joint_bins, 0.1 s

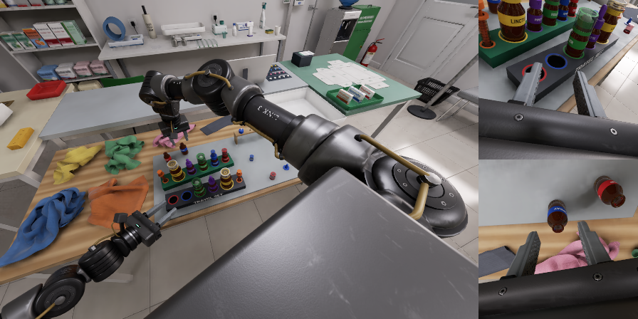R joints 94 -1 -120 40 -66 17 142, 711 -136 114, 17 -2 -99, 10 99 0, 51. L joints 50 44 -96 116 6 -11 -129, 447 31 76, 36 -88 -31, -92 -38 0, 43. Torso joints 696. Base. Head -36 51. Camera 112 -44 636, 51 -37 -78, -59 -81 0

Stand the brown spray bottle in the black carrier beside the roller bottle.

128 128 128 128 128 127 128 118 128 128 128 128 128 128 128 99 128 128 128 128 128 128
